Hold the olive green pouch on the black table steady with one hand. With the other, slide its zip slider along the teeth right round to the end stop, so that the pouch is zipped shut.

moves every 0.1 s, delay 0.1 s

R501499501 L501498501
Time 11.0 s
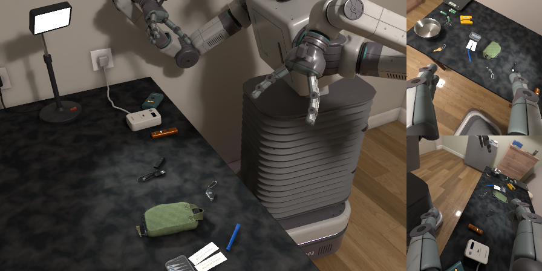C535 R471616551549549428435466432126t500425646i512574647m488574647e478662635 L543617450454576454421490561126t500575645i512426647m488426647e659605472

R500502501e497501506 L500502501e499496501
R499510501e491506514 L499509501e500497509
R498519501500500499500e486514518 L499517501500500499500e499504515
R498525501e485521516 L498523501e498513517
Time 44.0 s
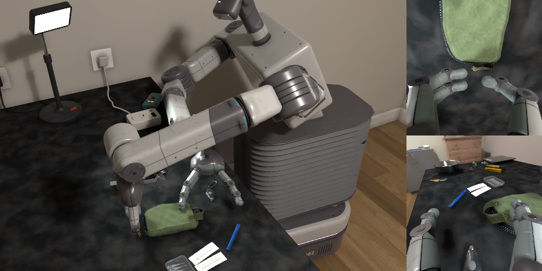C535 R501680434506535406400500493126t500425646i512574647m488574646e474668579 L454683420500600500523500403022t500520629i512481630m488481631e545605444

L501504502499505500500
Rm500487505 L501504502499503500500
L501503501500501500500
L501503500
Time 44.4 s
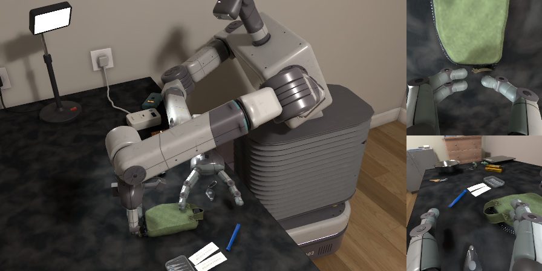C535 R501680434506535406400500493126t500425646i512574647m488574646e474668579 L454685420499600499516499401022t500520629i512481630m488481631e545606444

L500503500
L500503501
L501504501
Rm500486504 L501504501
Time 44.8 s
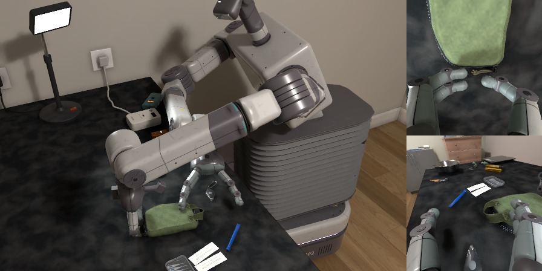C535 R501680434506535406400500493126t500425646i512574647m488574647e474668580 L454687420500600500516500401022t500520629i512481630m488481631e544607443

L501504501
L501503501
L501503501
L501503501
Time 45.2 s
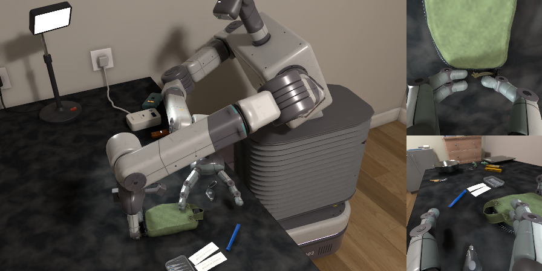C535 R501680434506535406400500493126t500425646i512574647m488574647e474668579 L454689420500600500516500401022t500520629i512481630m488481631e544607443

L501503501
L501498501
hold
hold
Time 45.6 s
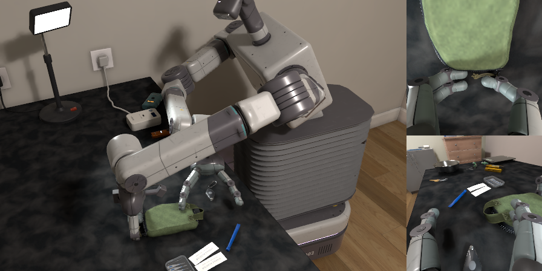C535 R501680434506535406400500493126t500425646i512574647m488574646e474668579 L454690420500600500516500401022t500520629i512481630m488481630e544608443

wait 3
L501499500t500496500i500503500m500503500
L501499499t500494500i500505500m500505500
Rm500487505
Lt500496500i500505500m500505500
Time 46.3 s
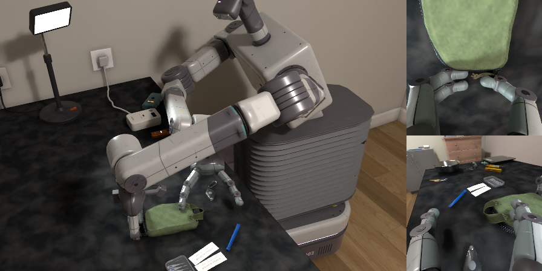C535 R501680434506535406400500493126t500425646i512574647m488574646e474668579 L454690420500600500516500401017t500517629i512483630m488483631e544608443

L501499500i500505500m500505500
Lt500498500i500505500m500505500
Lt500497500i500505500m500505500
Lt500496500i500505500m500505500
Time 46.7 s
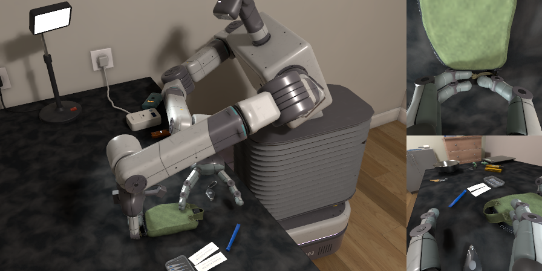C535 R501680434506535406400500493126t500425646i512574647m488574647e474668580 L454690419500600500516500401008t500514629i512489630m488489630e544608443

L500500501t500496500i500505500m500505500
Rm500487504 Lt500501500i500499500m500505500
Li500500499m500505500
L501499500m500505500
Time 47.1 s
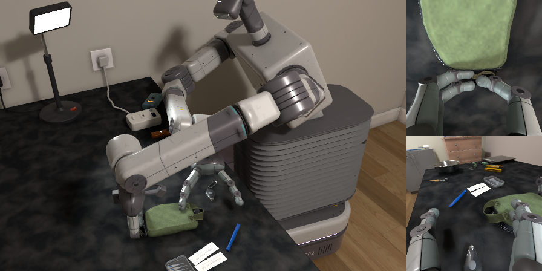C535 R501680434506535406400500493126t500425646i512574647m488574647e474668579 L454690419500600500516500401002t500512630i512491631m488495631e544608443

Lt500498499i500502499m500500499
L501499501t500496498i500504499m500500499
Lt500495498m500500499
Lm500501499
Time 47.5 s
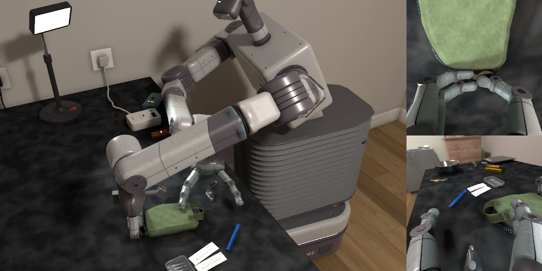C535 R501680434506535406400500494126t500425646i512574647m488573647e474668579 L454690419500600500516500401001t500512629i512491630m488498630e544608443

hold
Rm500488503 Li500504498
hold
L501498501t500495498i500505498m500501500
L501496501t500493496i500507497m500503499
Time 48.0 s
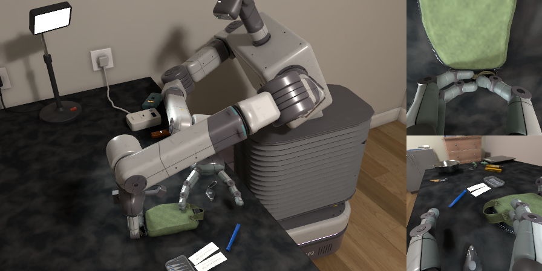C535 R501680434506535406400500493126t500425646i512574647m488573646e474668579 L454690419500600500516500401000t500511629i512490631m488498629e544608443

L500494501
Rm500488504 L499493501t500493495i500508496
L499493501t500493496m500502499
hold
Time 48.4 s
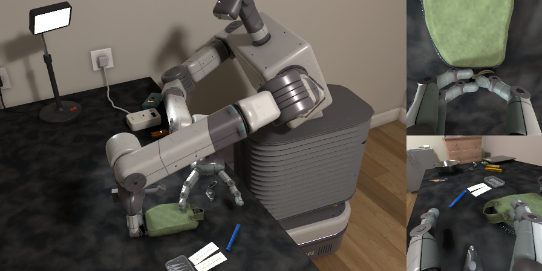C535 R501680434506535406400500493126t500425646i512574647m488574646e474668579 L454689419500600500516500401000t500510629i512490631m488500628e544607443

hold
R502506502
Rm500488505
Lt500491494i500510495m500503498
L499498502i500511495
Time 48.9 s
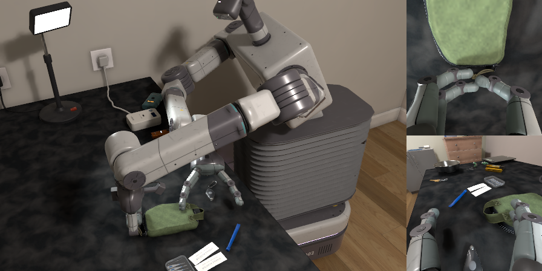C535 R501680434506534406400500493126t500425646i512574647m488574646e474668579 L453688419500600500516500401000t500510629i512490631m488500628e544607443

L497497504t500490494
L495496507i500511494m500503498
Rm500489504 L494496509
L493495511e491506501
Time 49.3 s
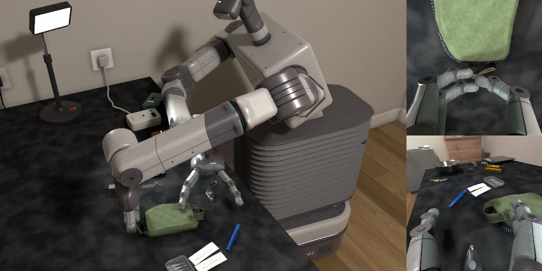C535 R501680434506534406400500493126t500425646i512574647m488573647e474668580 L451687421500600500516500401000t500509629i512490632m488501628e542607444

L493495512500501501500e493509498
L494494515501503502500
L496495518501504502500
Rm500489503 L498495521502505503500
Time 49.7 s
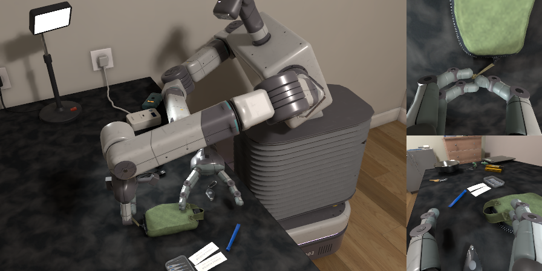C535 R501680434506534406400500494126t500425646i512574647m488574647e474668580 L449685427498600500513501401000t500509629i512490632m488501628e542608444

L502496520502506504500
R503506501m500490503 L506496519502507505500
L509497518502507505500
L511498516503508505500
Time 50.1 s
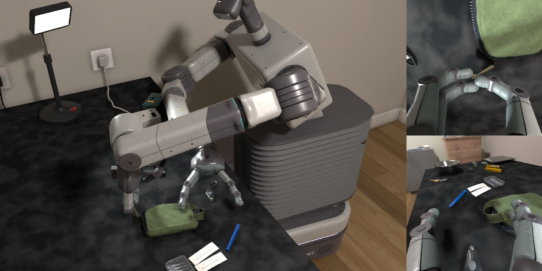C535 R501680434506535406400500493126t500425646i512574647m488574646e474668579 L450684435492600504504504400000t500509629i512490632m488501628e546606443

L514498514503508505500
L516498511502507505500
Rm500490504 L518498510502507504500
L519499509502507503500
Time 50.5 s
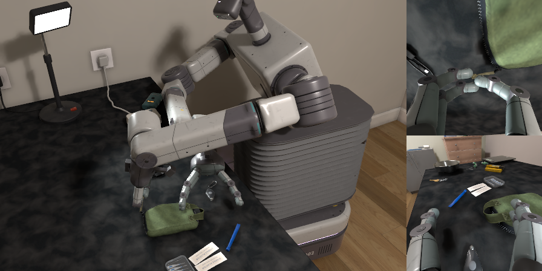C535 R501680434506535406400500493126t500425646i512574647m488574646e474668579 L455684441485599508492507401000t500509629i512490632m488501628e556607439

L519499508502506503500
L518499507502504503500
L518499506e517513493
L519499505500501500500e515510495
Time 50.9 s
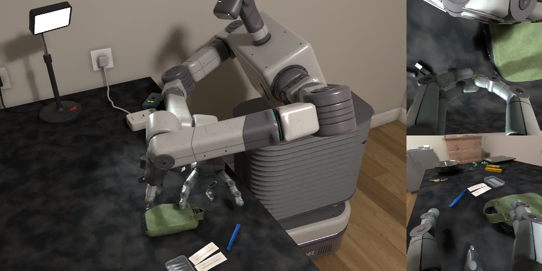C535 R501680434506534406400500493126t500425646i512574647m488574647e474668579 L463684444481597512484509402000t500509629i512490632m488501628e567611436

L517498505
L516498504
L514499504
L512499503
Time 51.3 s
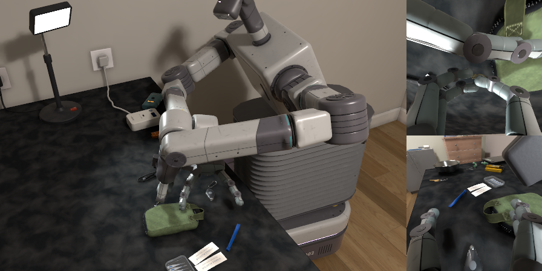C535 R501680434506534406400500493126t500425646i512574647m488574647e474668579 L470684446481597512483509402000t500509629i512490632m488501628e574615434

L510498503
L507498503
L505499502
hold
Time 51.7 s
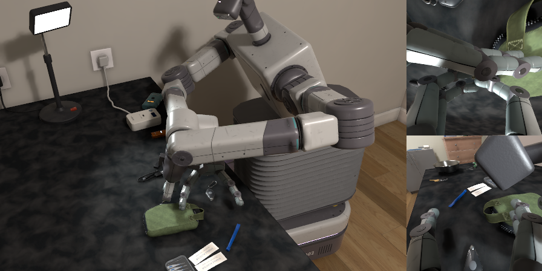C535 R501680434506535406400500493126t500425646i512574647m488574647e474668579 L474684447481597512483509402000t500509629i512490632m488501628e578617433

hold
hold
Rm500489503
hold
hold
hold
hold
Rm500489504
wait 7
Rm500489505
hold
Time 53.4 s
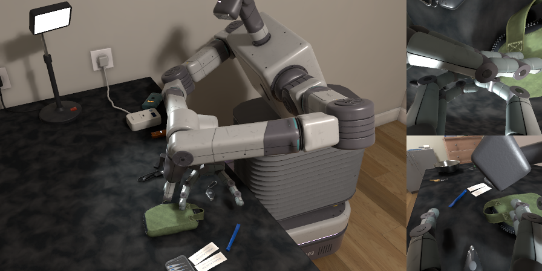C535 R501680434506534406400500493126t500425646i512574647m488574646e474668579 L474684447482597512483509402000t500509629i512490632m488501628e579618433

hold
hold
Rm500488504
hold
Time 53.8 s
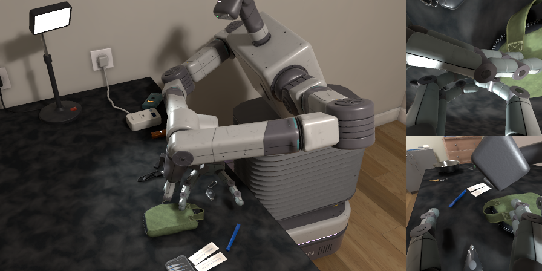C535 R501680434506535406400500494126t500425646i512574647m488574647e474668580 L474684447482597512483509402000t500509629i512490632m488501628e579618433

hold
hold
Rm500489503
hold
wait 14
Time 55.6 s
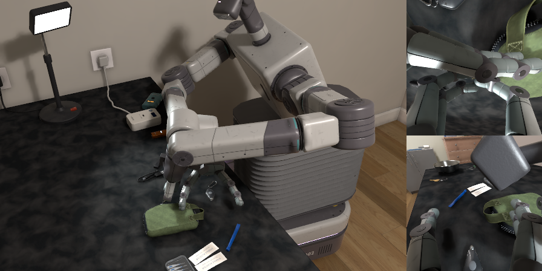C535 R501680434506535406400500493126t500425646i512574647m488575646e474668579 L474684447482597512483509402000t500509629i512490632m488501628e579618433

Rm500489504
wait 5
Rm500488505
hold
hold
hold
Rm500488504
hold
hold
Rm500488503
hold
hold
hold
Rm500489504
hold
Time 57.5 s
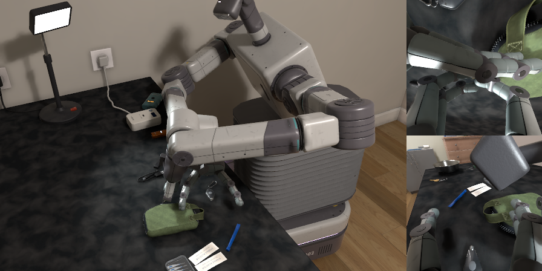C535 R501680434506535406400500493126t500425646i512574647m488574646e474668579 L474684447482597512483509402000t500509629i512490632m488501628e579618433

hold
hold
hold
hold
hold
hold
hold
hold
Rm500488505
hold
hold
Rm500487504
hold
hold
hold
hold
hold
hold
hold
Rm500489504
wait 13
Rm500488503
hold
hold
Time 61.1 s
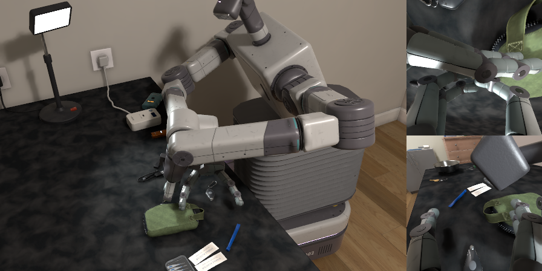C535 R501680434506535406400500493126t500425646i512574647m488574647e474668579 L474684447482597512483509402000t500509629i512490632m488501628e579618433

R503505502
hold
Rm500488504
hold
Rm500488505
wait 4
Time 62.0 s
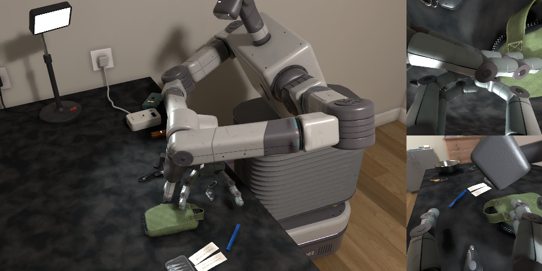C535 R501680434506535406400500493126t500425646i512574647m488574647e474668580 L474684447482597512483509402000t500509629i512490632m488501628e579618433

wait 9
Rm500487504
hold
hold
hold
Rm500488504
hold
hold
hold
R505501504
R507497507
R512494513502501497500m500488504
R516493520502503498500
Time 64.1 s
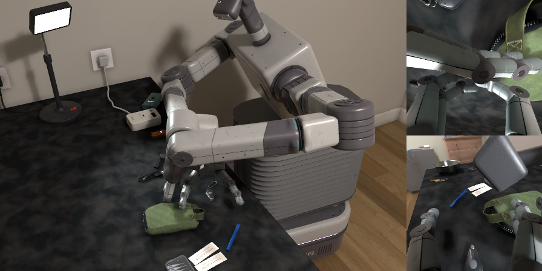C535 R501680434507535407400500493126t500425646i512574647m488574647e473668580 L474684446482597513483509402000t500509629i512489632m488501628e579618433

R519494526504504499500
R521495531506504499500 L502499501
R520495537507504500500m500492503
R515492543507505501500m500506498
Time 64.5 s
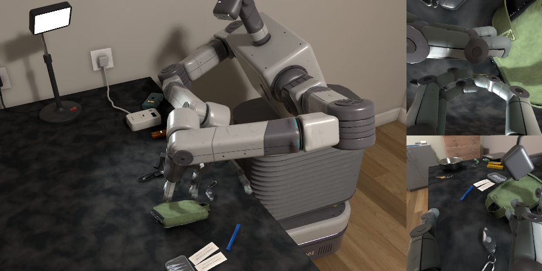C535 R508677444503540408400500497126t500425646i512574647m488565650e470667584 L474684447481598512483509402000t500509629i512489632m488501628e579618433

R505490544507505502500m500510497
R494489545506504502500m500509497
R480490538504502502500m500505498
R468492531502501503500
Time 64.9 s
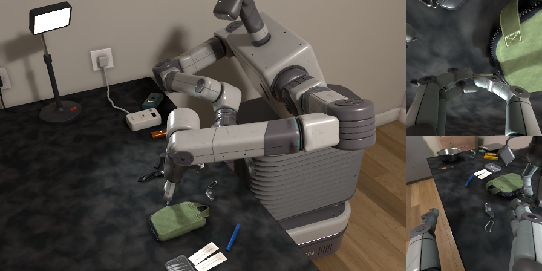C535 R511674463496548412400498504126t500425646i512574647m488572648e464664592 L474684447481597512483509402000t500509629i512489632m488501628e579618433

R459496521502500503500
R456500511502499502500
R455504503502498502500
R454507498503497503500
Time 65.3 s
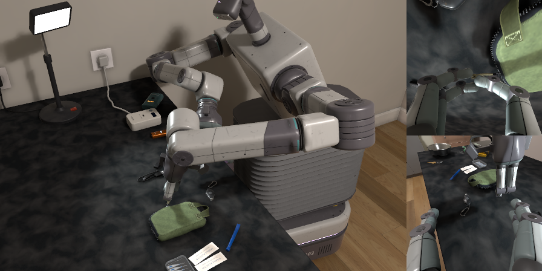C535 R495673472494550414400494504126t500425645i512574647m488574647e457663604 L474684447482597512483509402000t500509629i512489632m488501628e579618433

R456509495503497503500
R454509493502498503500
R455508494501498502500
R455507495501498502500
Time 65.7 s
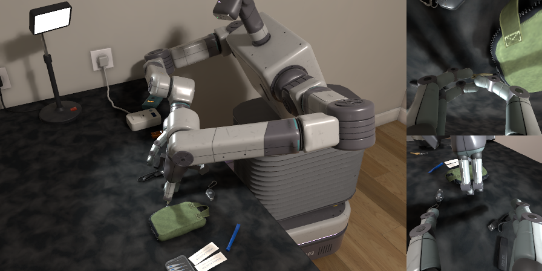C535 R474677470495554416401490499126t500425645i512574647m488574647e455662609 L474684447482597512483509402000t500509629i512489632m488501628e579618433

R453504495500499502500
R456502492498500502500
R462501482495502501500
R469502472493503500500
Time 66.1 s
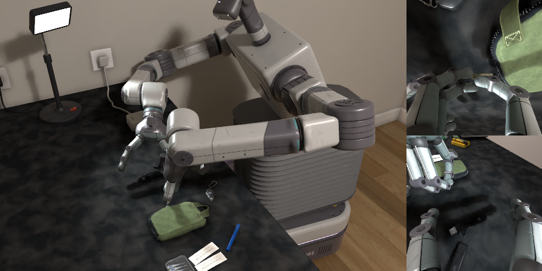C535 R454679467495554416401487498126t500425645i512574647m488574647e455664609 L474684447482597512483509402000t500509629i512489632m488501628e579618433

R480502465492503500500
R486502462491504500500
R494500462490504500500
R501499465491504500500
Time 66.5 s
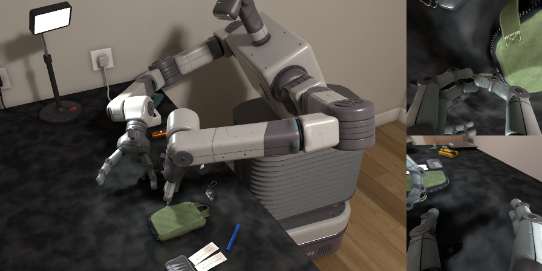C535 R443681452491544411401487503126t500425645i512574647m488574647e461667597 L474684447482598512483509402000t500509629i512489632m488501628e579618433

R507497469492504500500
R511497474494503500500
R511498479495502500500
R511499484497502500500
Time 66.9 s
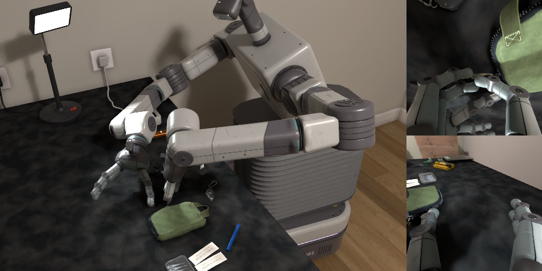C535 R444681438487534407401488509126t500425645i512574647m488574647e469668585 L474684447482598512483509402000t500509629i512489632m488501628e579618433

R509501489
R508503492499501501500
R507504493t500498499
R506505494t500496499
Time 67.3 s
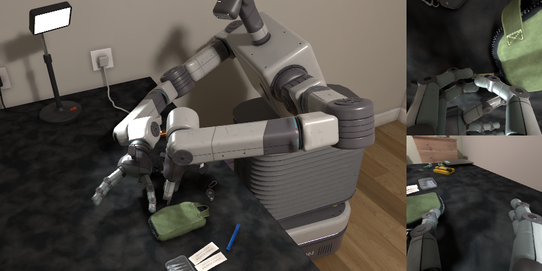C535 R446680433486531406401489511126t500428646i512574647m488574647e474668580 L474684447482598512483509402000t500509629i512489632m488501628e579618433

hold
R502505499t500496498 L498499501
Rt500495498
hold
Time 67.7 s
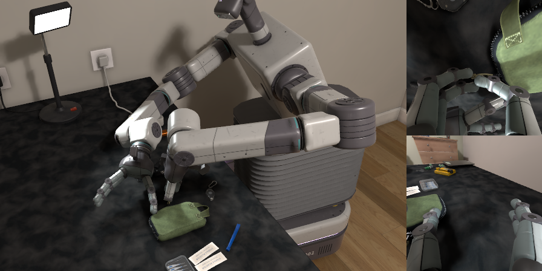C535 R447680432486530406401489511126t500427647i512574647m488574647e475668579 L474684447482598512483509402000t500509629i512489632m488501628e579618433

Rt500494498
R503506499t500494497 L500497501
R503508499
Rt500493497
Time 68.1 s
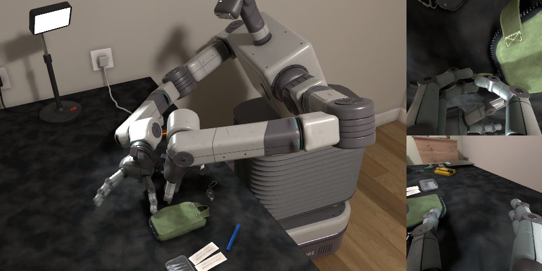C535 R447680432486530406401489511126t500427647i512574647m488574647e475669579 L474684447482598512483509402000t500509629i512489632m488501628e578617433

R502510499t500492497
R500500501500500500500t500492497 L500500500
Rt500492496
Rt500497498 L500498501
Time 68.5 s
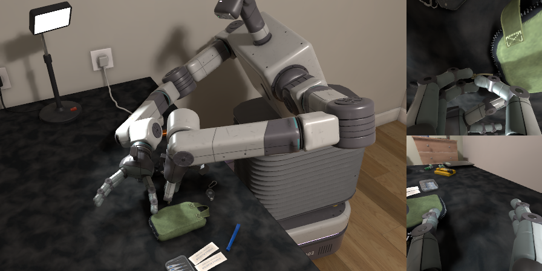C535 R447679432486530406401489511126t500424645i512574647m488574647e475669579 L474684447482598512483509402000t500509629i512489632m488501628e578618433

R502502501t500503501
Rt500505502
Rt500505502
Rt500504502
